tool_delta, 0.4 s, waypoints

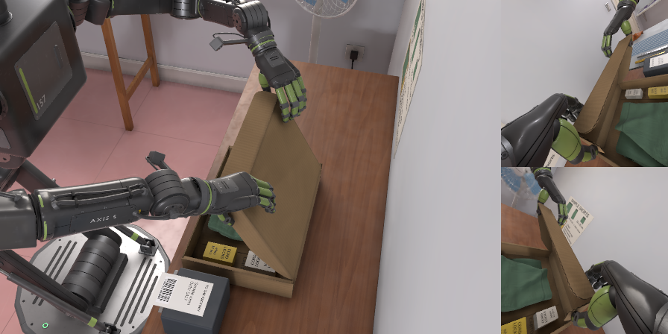R -9 800 630, 25 96 15, 82 -29 49, 57, tips 14 10 124, 21 82 125, 4 82 125, -13 82 122, -27 85 109. L 67 800 917, 15 96 -24, -49 29 83, 58, tips 13 -9 124, 21 -83 125, 4 -82 125, -12 -83 122, -28 -85 109. Base. Camera 1041, 0 73 68, 100 0 0

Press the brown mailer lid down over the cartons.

R518476517497501500499t503501500i500500500m500500500r500500500l499500500 L517523518504500500499t504499501i500500500m500500500r500500500l500500500 B500500500
